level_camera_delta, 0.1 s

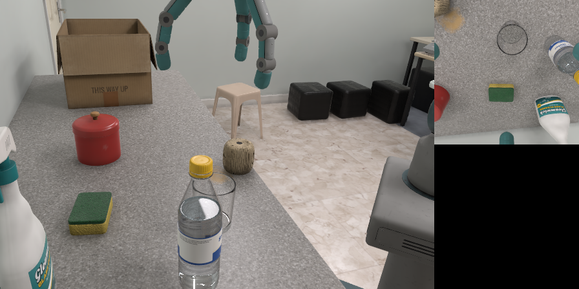R 13 137 584, -4 100 0, -38 -2 -93, 162, tips 0 -91 179, 78 45 179, -78 45 179. Camera 448, 2 44 90, 100 -4 0

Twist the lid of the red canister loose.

R460510534502488505483t500506500i490494500m510494500
